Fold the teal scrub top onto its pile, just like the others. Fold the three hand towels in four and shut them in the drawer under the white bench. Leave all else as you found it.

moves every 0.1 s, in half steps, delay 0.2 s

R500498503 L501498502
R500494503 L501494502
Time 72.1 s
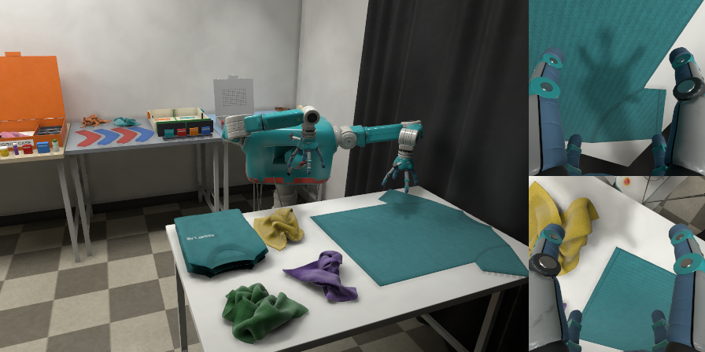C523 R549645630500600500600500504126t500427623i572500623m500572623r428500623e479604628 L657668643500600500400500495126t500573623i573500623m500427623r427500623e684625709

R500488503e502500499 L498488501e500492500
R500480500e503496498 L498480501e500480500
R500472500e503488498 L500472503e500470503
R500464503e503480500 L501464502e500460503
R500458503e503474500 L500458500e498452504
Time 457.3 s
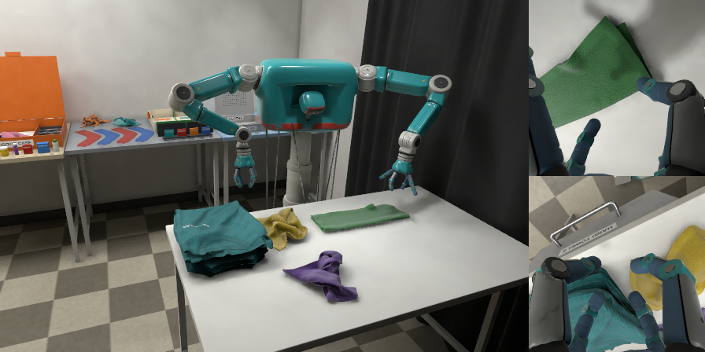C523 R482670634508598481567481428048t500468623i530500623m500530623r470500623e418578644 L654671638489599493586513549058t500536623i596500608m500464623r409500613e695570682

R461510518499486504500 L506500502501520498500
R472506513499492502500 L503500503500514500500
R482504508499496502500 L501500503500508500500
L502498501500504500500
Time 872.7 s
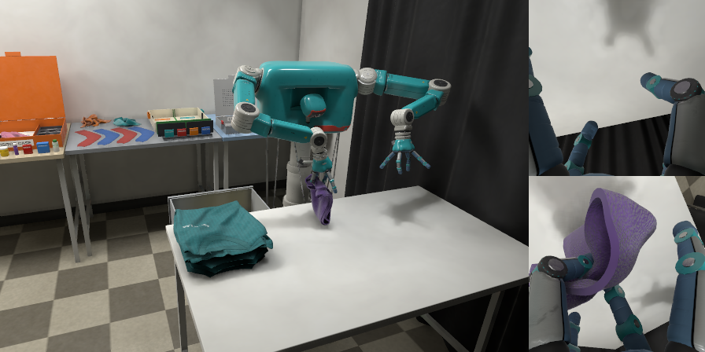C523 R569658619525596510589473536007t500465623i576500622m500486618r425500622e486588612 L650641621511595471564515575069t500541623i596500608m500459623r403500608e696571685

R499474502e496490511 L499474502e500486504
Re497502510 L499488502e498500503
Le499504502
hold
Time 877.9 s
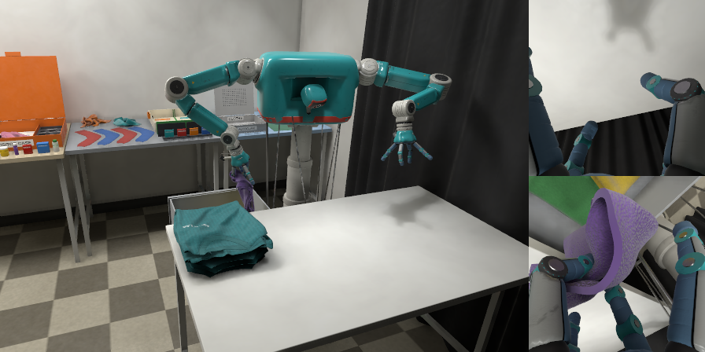C523 R486670657534593513587464534007t500466623i576500622m500486618r425500622e412575657 L651634621511595471564515575069t500541623i596500608m500459623r403500608e696568686

E476502
E445505
E411509
E383511
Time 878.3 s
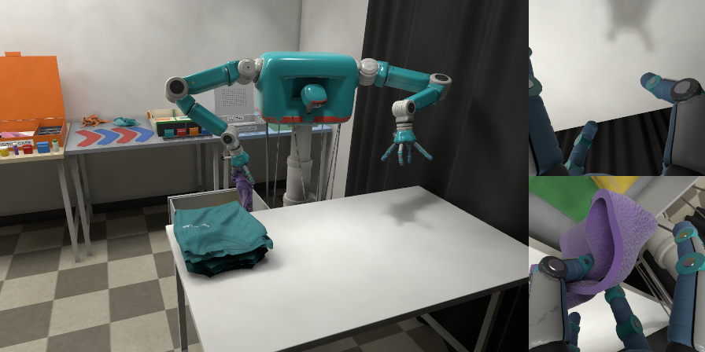C523 R486670657534593513587464534007t500466623i576500622m500486618r425500622e412575657 L651634621511595471564515575069t500541623i596500608m500459623r403500608e696568686

E367512
E366512
E380511
E407509
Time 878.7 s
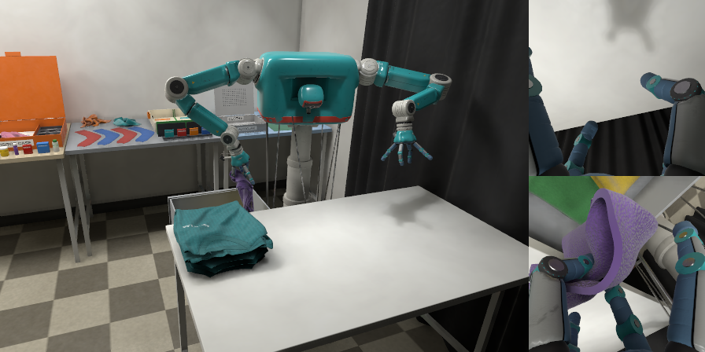C523 R486670657534593513587464534007t500466623i576500622m500486618r425500622e412575657 L651634621511595471564515575069t500541623i596500608m500459623r403500608e696568686

E443506
hold
hold
hold
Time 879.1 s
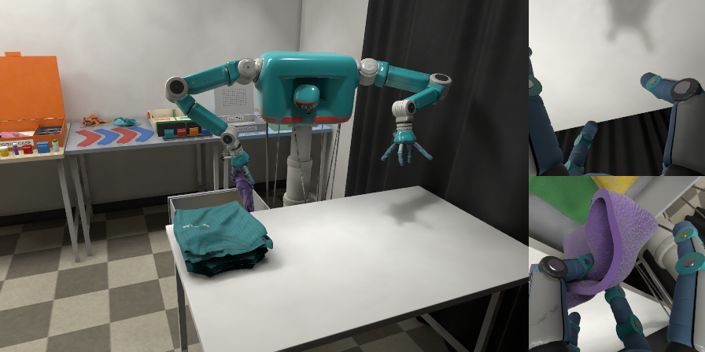C523 R486670657534593513587464534007t500466623i576500622m500486618r425500622e412575657 L651634621511595471564515575069t500541623i596500608m500459623r403500608e696568686

hold
hold
hold
hold
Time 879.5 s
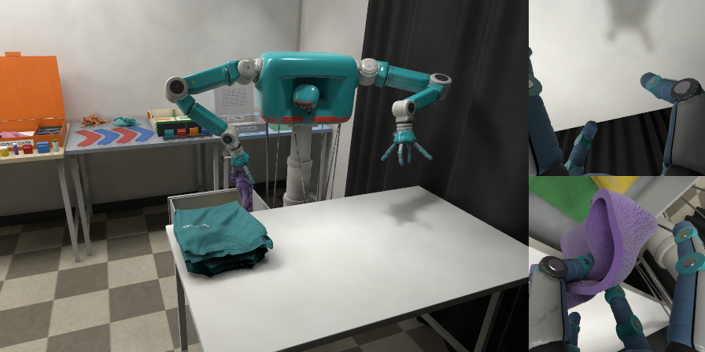C523 R486670657534593513587464534007t500466623i576500622m500486618r425500622e412575657 L651634621511595471564515575069t500541623i596500608m500459623r403500608e696568686

hold
hold
hold
hold
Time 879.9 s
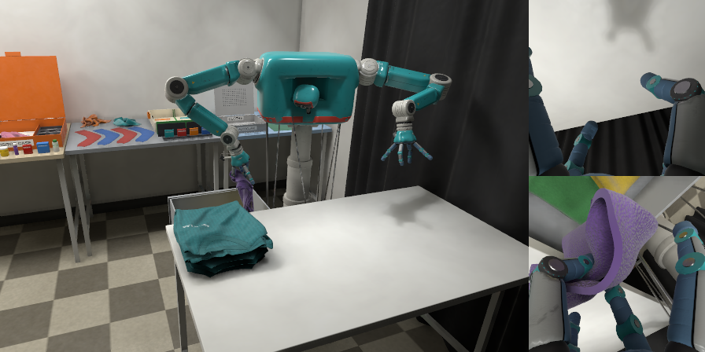C523 R486670657534593513587464534007t500466623i576500622m500486618r425500622e412575657 L651634621511595471564515575069t500541623i596500608m500459623r403500608e696568686

R501502502
R503506501499500503500
R503512503
R505518502
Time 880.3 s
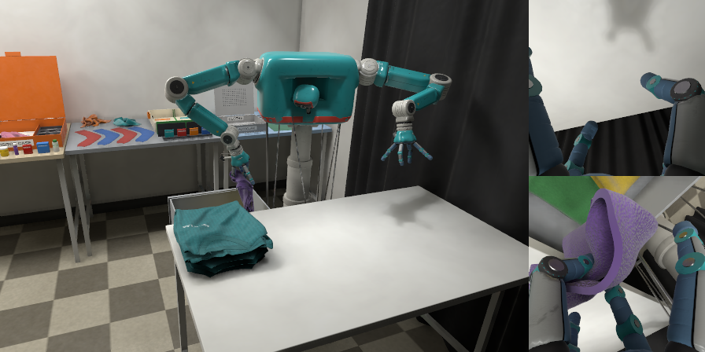C523 R486671657534593513587464534007t500466623i576500622m500486618r425500622e413576657 L651634621511595471564515575069t500541623i596500608m500459623r403500608e696568686

R505524502499500503500
R508528503
R508528503499500503500e514528492
R508528503499500503500
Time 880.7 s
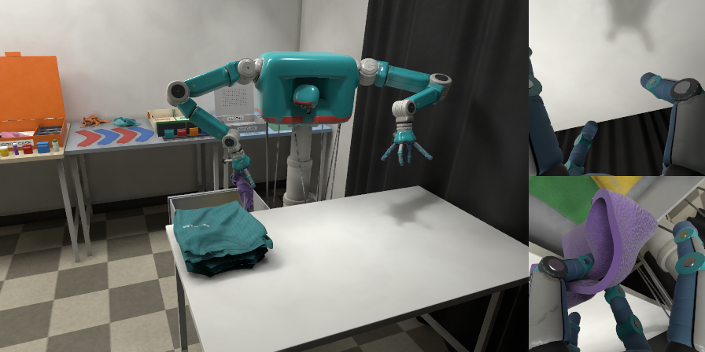C523 R487676657532594512587465534007t500466623i576500622m500486618r425500622e414581656 L651634621511595471564515575069t500541623i596500608m500459623r403500608e696568686

R510526502499500503500
R509528505499500503500
R508528503499500503500
R508526503499500503500
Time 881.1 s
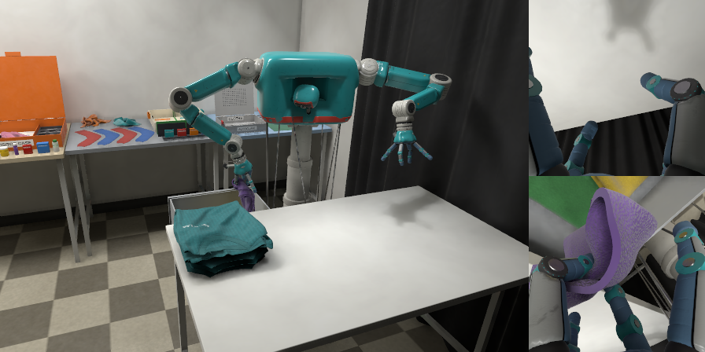C523 R489682658531594512588467534007t500466623i576500622m500486618r425500622e417587655 L651634621511595471564515575069t500541623i596500608m500459623r403500608e696568686

R508526503499500503500
R511528504
R511528506
R511526506
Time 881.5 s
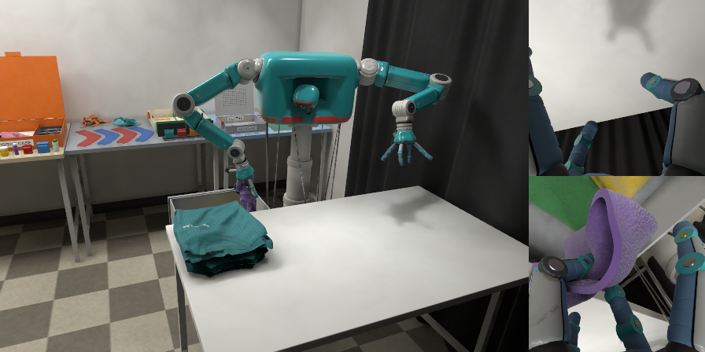C523 R491690658529595511588468534007t500466623i576500622m500486618r425500622e420593656 L651634621511595471564515575069t500541623i596500608m500459623r403500608e696568686

R511526504
R509526505
R506528504
R503528503
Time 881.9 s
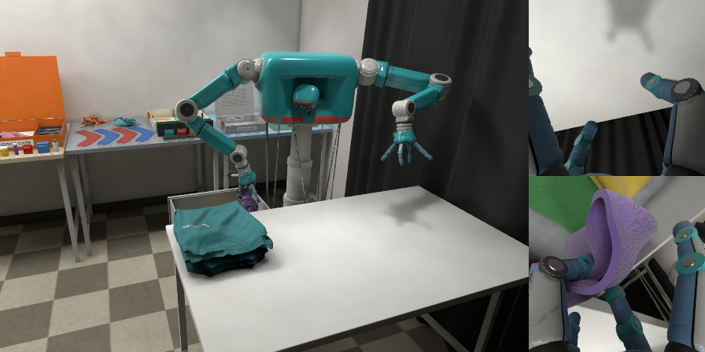C523 R493695659529595511588469534007t500466623i576500622m500486618r425500622e423599656 L651634621511595471564515575069t500541623i596500608m500459623r403500608e696568686

R500528500
R497528499
R493528499499500498500
R490528498501500497500
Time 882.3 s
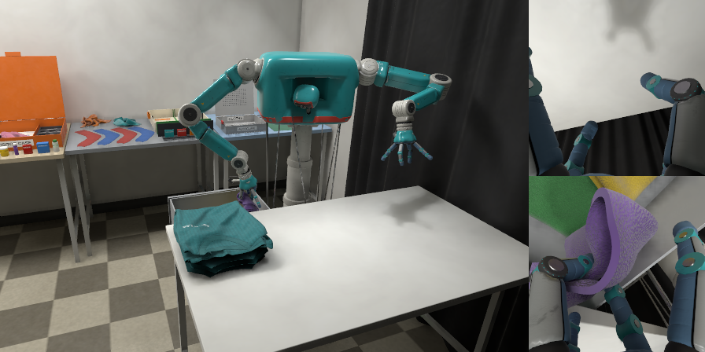C523 R494702659529595512588468534007t500466623i576500622m500486618r425500622e426602656 L651634621511595471564515575069t500541623i596500608m500459623r403500608e696568686

R487526495
R484524494
R482522495499500498500
R482522493
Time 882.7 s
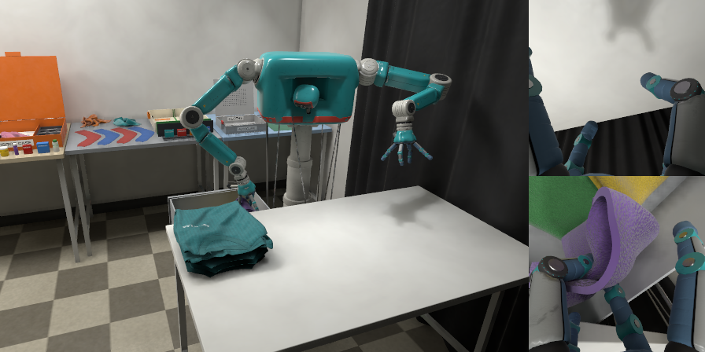C523 R491709658531594512588467534007t500466623i576500622m500486618r425500622e427604656 L651634621511595471564515575069t500541623i596500608m500459623r403500608e696568686

R480522494
R480522494
R479522492502500499500
R481522491
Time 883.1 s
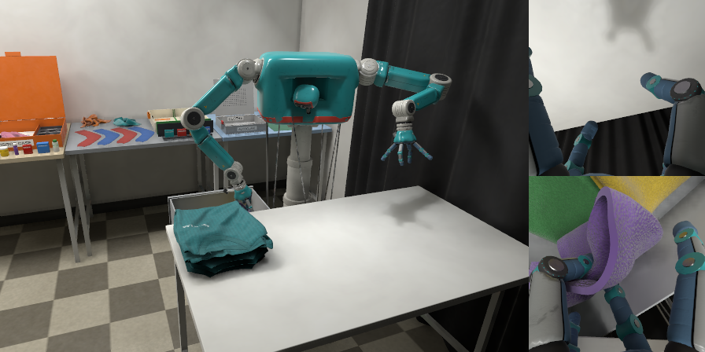C523 R487714657532594512588466534007t500466623i576500622m500486618r425500622e429605654 L651634621511595471564515575069t500541623i596500608m500459623r403500608e696568686

R480520494
R481520495499500498500
R478520494
R479522492
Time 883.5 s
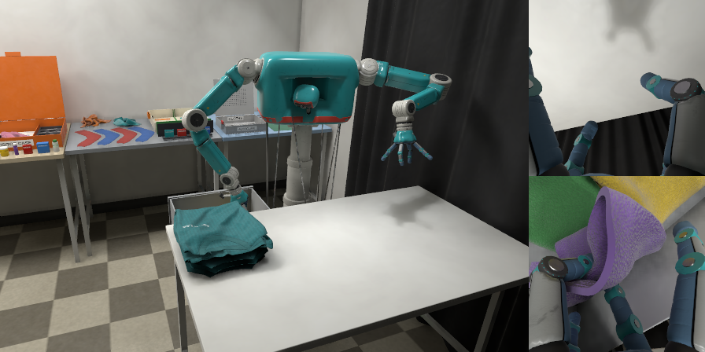C523 R483719655532594513587465534007t500466623i576500622m500486618r425500622e432605651 L651634621511595471564515575069t500541623i596500608m500459623r403500608e696568686

R480522494502500499500
R480520494
R479520492
R477520492500500500500
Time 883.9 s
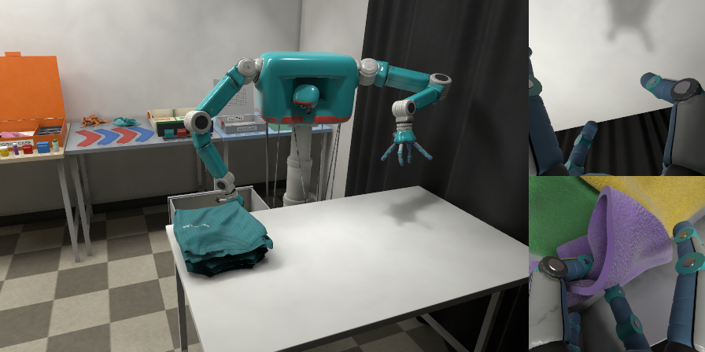C523 R479724654534593513587464533007t500466623i576500622m500486618r425500622e438606643 L651634621511595471564515575069t500541623i596500608m500459623r403500608e696568686

R476520489499500498500
R476520491
R482518495e527516497
R486516497502500499500e518516505
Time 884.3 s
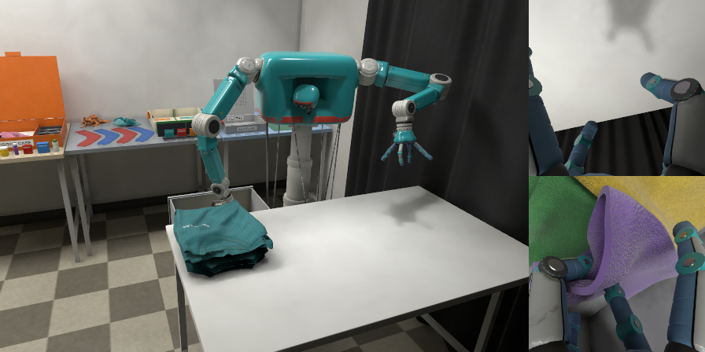C523 R474728652535593513587463533007t500466623i576500622m500486618r425500622e449608637 L651634621511595471564515575069t500541623i596500608m500459623r403500608e696568686

R488512498e509514507
R493508499e505510507
hold
hold
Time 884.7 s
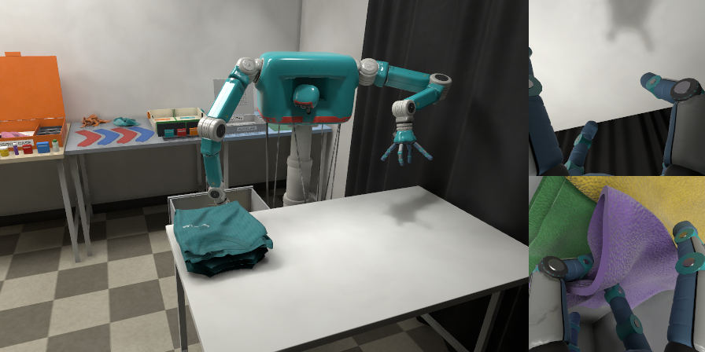C523 R471732651535592514586462533007t500466623i576500622m500486618r425500622e451610638 L651634621511595471564515575069t500541623i596500608m500459623r403500608e696568686

hold
R498498501t500526490i502500499m500482483r498500499
Rt500522494i510500495m500500496r490500495
R498496501t500512499i514500492m500524505r487500493e492500506
R498496501t500512500i514500491m500531505r484500490e490498507
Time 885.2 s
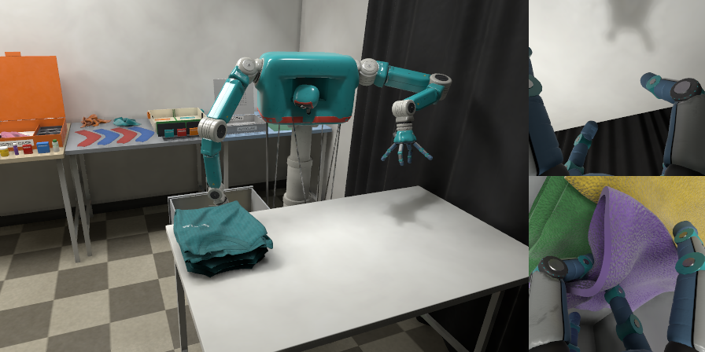C523 R471732651535593514586462533008t500466623i578500621m500488618r423500621e452611638 L651634621511595471564515575069t500541623i596500608m500459623r403500608e696568686

R496496500t500503500i510500493m500540502r487500491e492500506
Rt500509499i509500493m500526499r490500493e494500502
R497496499t500498500m500520499
R498496501t500493500m500510501
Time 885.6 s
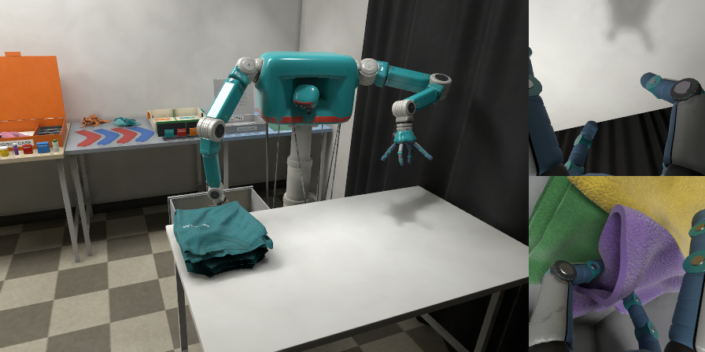C523 R470732650535593514586462533031t500475623i592500612m500519623r408500612e450610639 L651634621511595471564515575069t500541623i596500608m500459623r403500608e696568686

Rm500505501
R498498501m500501501r499500499e492500506
R495498498e492500506
R488498498e493500505
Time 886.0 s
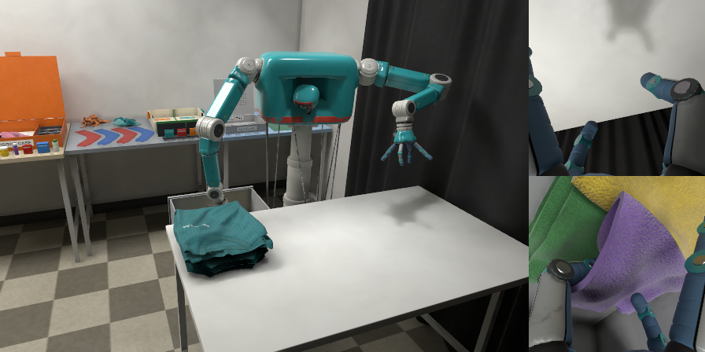C523 R470732650535593514586462533049t500470623i596500609m500532623r405500609e449610639 L651634621511595471564515575069t500541623i596500608m500459623r403500608e696568686

R483498496e497500503
R478498494e495500504
R474500490499500503500e493500505
R469500489e492500508
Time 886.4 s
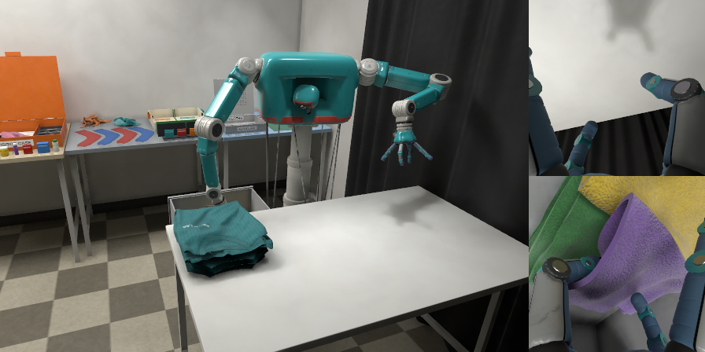C523 R467732649535593513586462533050t500468623i596500609m500532623r405500609e447610640 L651634621511595471564515575069t500541623i596500608m500459623r403500608e696568686

R469498489e492500508
R470498491499500503500e491500508
R470498491e489502509
R468498492499500503500e489502509
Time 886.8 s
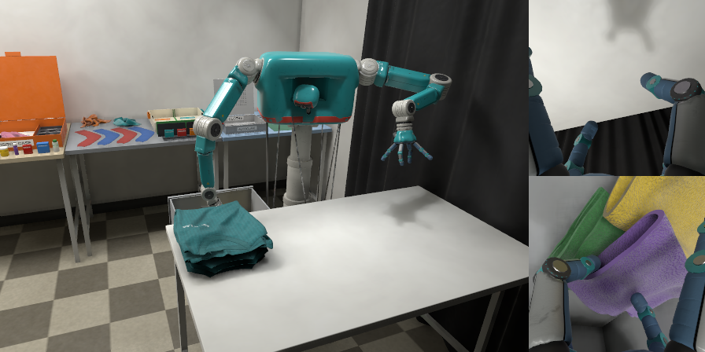C523 R461732647534593513587464533050t500468623i596500609m500532623r405500609e445610642 L651634621511595471564515575069t500541623i596500608m500459623r403500608e696568686

R467498490499500503500e491502510
R469498489499500503500e491502510
R468496492497500503500e489500509
R470494496498500505500e484496509
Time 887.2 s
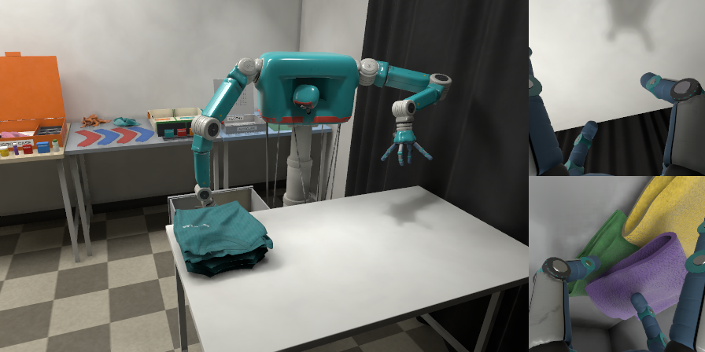C523 R453732644532594512588466534050t500468623i596500609m500532623r405500609e443610644 L651634621511595471564515575069t500541623i596500608m500459623r403500608e696568686

R471490498498500505500
R472484501498500505500
R476478506498500505500
R483472505498500505500
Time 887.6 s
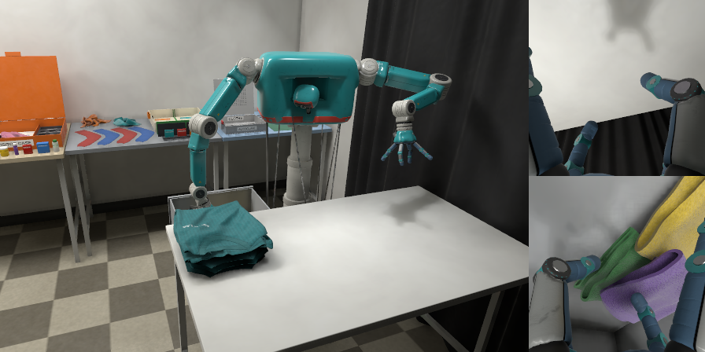C523 R448731644529595511589469534050t500468623i596500609m500532623r405500609e439608645 L651634621511595471564515575069t500541623i596500608m500459623r403500608e696568686

R488468507498500505500
R491466508498500505500
R494466507
R496466506499500503500
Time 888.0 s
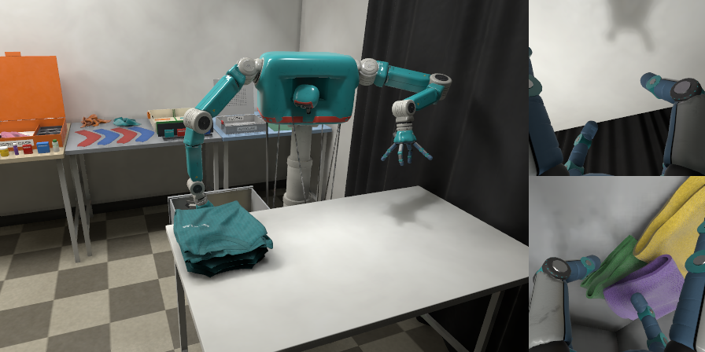C523 R444725645525596509590474535050t500468623i596500609m500532623r405500609e433601643 L651634621511595471564515575069t500541623i596500608m500459623r403500608e696568686

R497466508499500503500
R496466506499500503500
R496466506499500503500
R497466508499500503500t500497500m500502500
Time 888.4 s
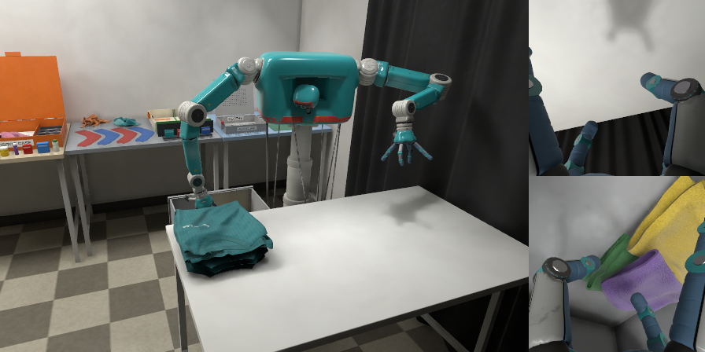C523 R443718646523597509591476535050t500468623i596500609m500532623r405500609e429593643 L651634621511595471564515575069t500541623i596500608m500459623r403500608e696568686

R497466508499500503500
R495466509499500503500t500498500
R494466507498504501500
R495466509496506500500
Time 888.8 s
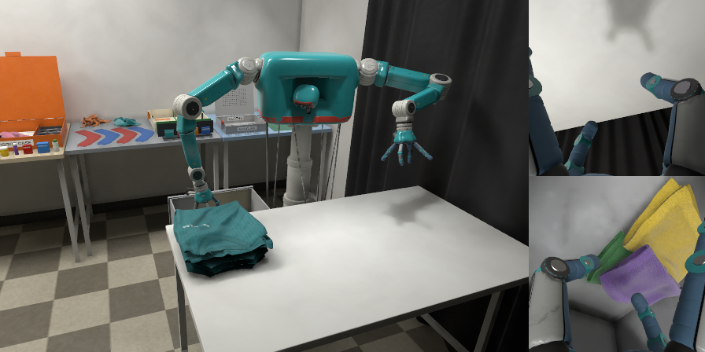C523 R442711648520598508591478535054t500466623i596500609m500533623r405500609e425586643 L651634621511595471564515575069t500541623i596500608m500459623r403500608e696568686

R496466511495506498500
R496466511497506497500
R493466509497506497500
R495468509497506497500
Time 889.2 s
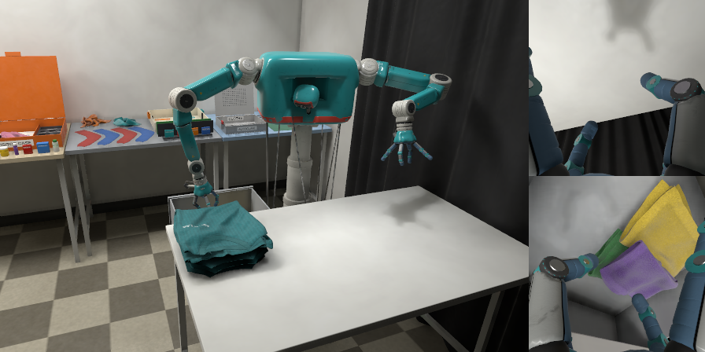C523 R441704649521598504592479531055t500466623i596500609m500534623r405500609e419580648 L650634622511595471564515575069t500541623i596500608m500459623r403500608e696568686

R496468511497506499500
R497466512497508499500
R496466511497508497500
R494468511497506497500
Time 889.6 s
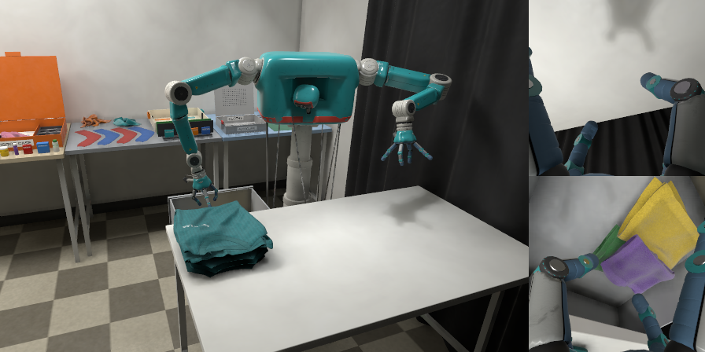C523 R440698651522598501593478528055t500466623i596500609m500534623r405500609e414574653 L651634621511595471564515575069t500541623i596500608m500459623r403500608e696568686

R496470511497504497500
R497474508497504499500
R497480508497504499500
R498486505
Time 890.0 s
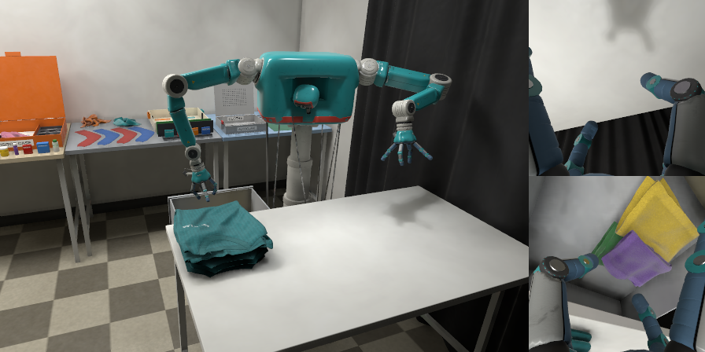C523 R439691653524597498594478525055t500466623i596500609m500534623r405500609e410569658 L651634621511595471564515575069t500541623i596500608m500459623r403500608e696568686

R497492503500502500500
hold
hold
hold
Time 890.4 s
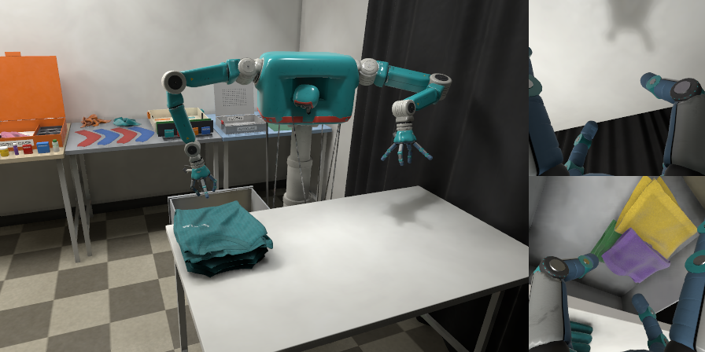C523 R439689654524597496595478523055t500466623i596500609m500534623r405500609e410567660 L651634622511595471564515575069t500541623i596500608m500459623r403500608e696568686

hold
hold
R502498499
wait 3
R499504503499500498500t500492500m500509500
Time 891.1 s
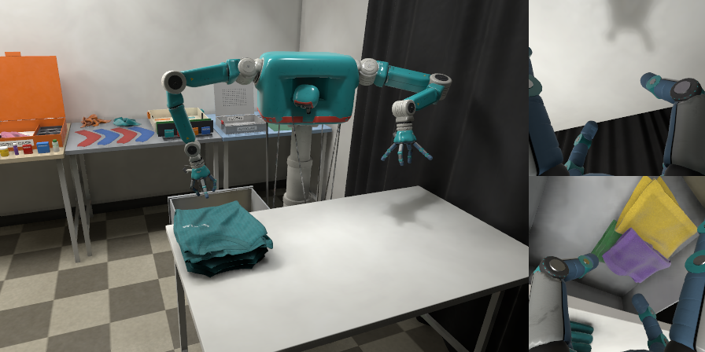C523 R439689654524597496595478523055t500466623i596500609m500534623r405500609e410567660 L651634621511595471564515575069t500541623i596500608m500459623r403500608e696568686

R499510503498498496500t500490500m500510500
R498518505496498495500m500509500
R498526505495498493500m500505500
R496532506494496492500
R495534504492496491500
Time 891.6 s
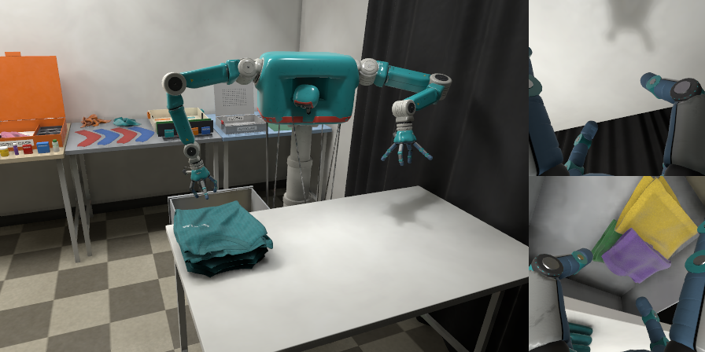C523 R439692654526596495594476524072t500457623i596500609m500542623r405500609e409572663 L651634621511595471564515575069t500541623i596500608m500459623r403500608e696568686

R494536507492496491500
R494536507494496492500
R496538506494496492500
R496536506492496492500
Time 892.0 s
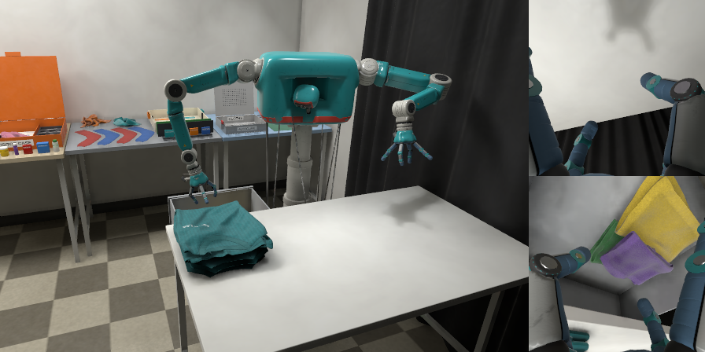C523 R438701655534594491591470529074t500456623i596500609m500544623r405500609e409581669 L651634622511595471564515575069t500541623i596500608m500459623r403500608e696568686

R495536509492496492500
R496536506492496491500
R496536506492496491500
R496536506494496492500
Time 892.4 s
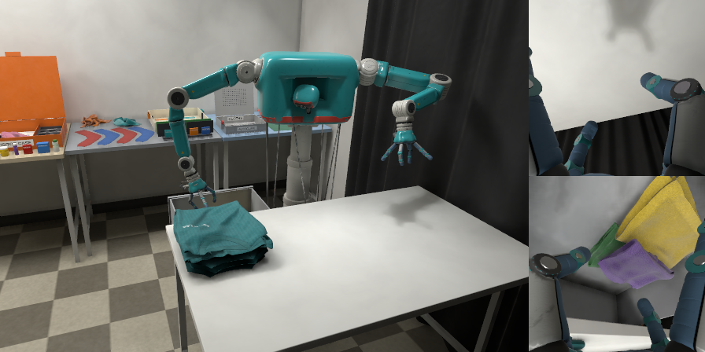C523 R437710656540591487588466534074t500456623i596500609m500544623r405500609e412590675 L651634622511595471564515575069t500541623i596500608m500459623r403500608e696568686

R495532504494496492500
R497528503495496493500
R498522505496498495500
R499514503497498497500
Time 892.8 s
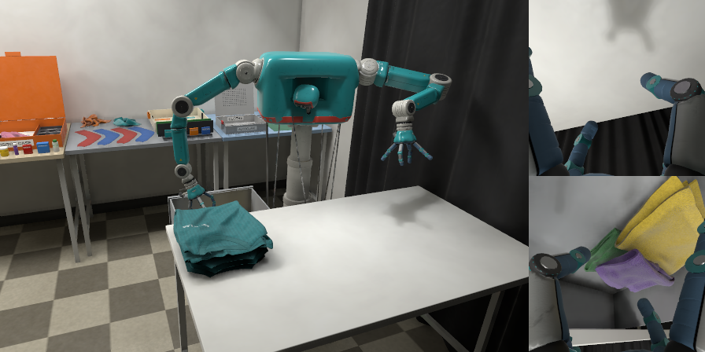C523 R436717657546587485584462538074t500456623i596500609m500544623r405500609e416599678 L651634621511595471564515575069t500541623i596500608m500459623r403500608e696568686

hold
R498500501
hold
hold
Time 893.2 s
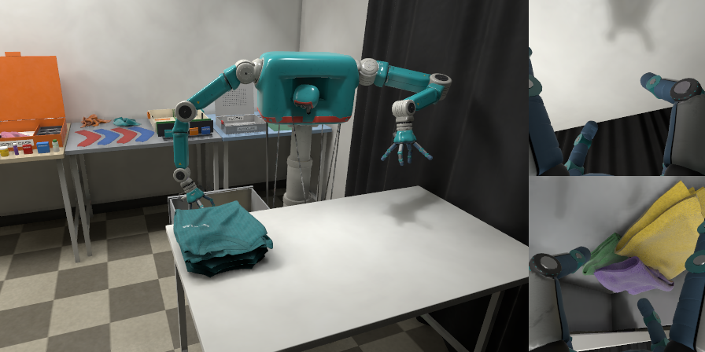C523 R436719658548586484583461539074t500456623i596500609m500544623r405500609e417602678 L651634621511595471564515575069t500541623i596500608m500459623r403500608e696568686

hold
R500496500 L500502500e498514501
Re490498498 L500510500e500524504
Re487498499 L501518502e500532504
Re483498501 L501522502e500538504
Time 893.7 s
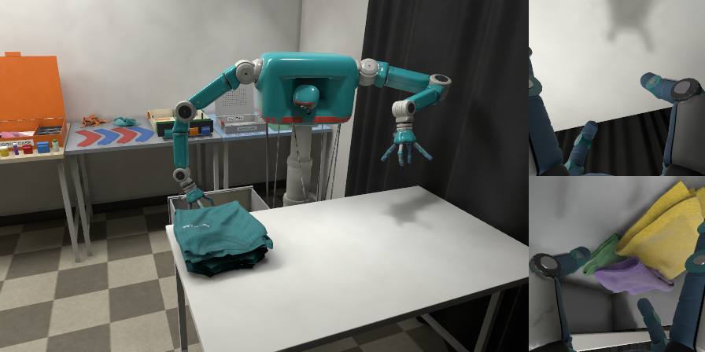C523 R436719658547587484583462539074t500456623i596500609m500544623r405500609e417602678 L651636621511595472564515575069t500541623i596500608m500459623r403500608e696571686

Re481498502 L498528501e500544504
Re478500501 L498534501e499548503
Re478500501 L500536500e499548503
Re481500502 L501536502e500550504
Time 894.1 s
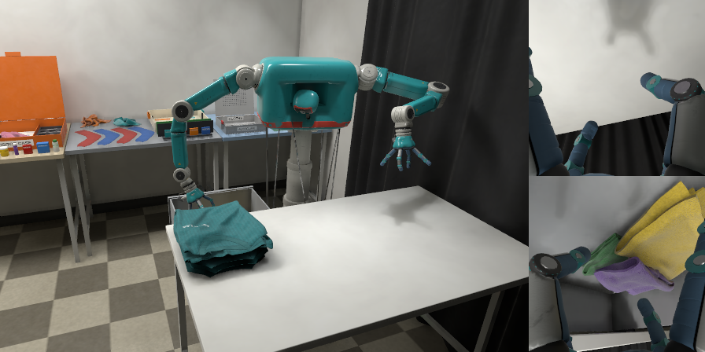C523 R436719658547587484583462539074t500456623i596500609m500544623r405500609e413602678 L650643621511595472564515575069t500541623i596500608m500459623r403500608e695580687

Re485500500 L501536502e500548504
Re487502501 L500534500e499544503
R498498501e489502500 L500528500e499540503
Re491502500 L500522500e499534503
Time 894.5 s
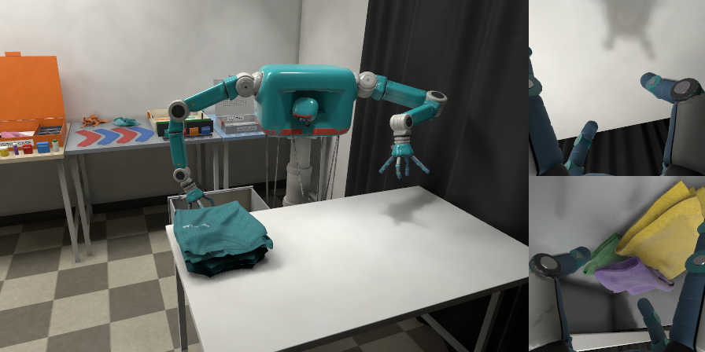C523 R436719657547587484584462539074t500456623i596500609m500544623r405500609e409602679 L651651621511595472564515575069t500541623i596500608m500459623r403500608e695590688

R501500502 L500514500e499526503
L500506500e499516503
Le498510501
R498498501
